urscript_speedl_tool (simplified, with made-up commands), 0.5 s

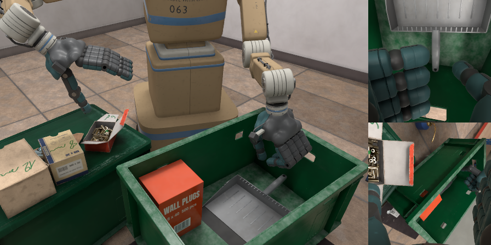R -239 383 769, 66 74 14, 74 -67 8, 156, tips 0 -96 180, 43 93 184, 14 93 184, -14 93 184, -43 93 184. L 293 593 681, 15 99 -5, -64 14 76, 36, tips 0 51 180, 43 -10 146, 14 -10 146, -14 -10 146, -43 -10 146. Camera 931, 0 55 83, 100 0 0

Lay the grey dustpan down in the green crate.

halt
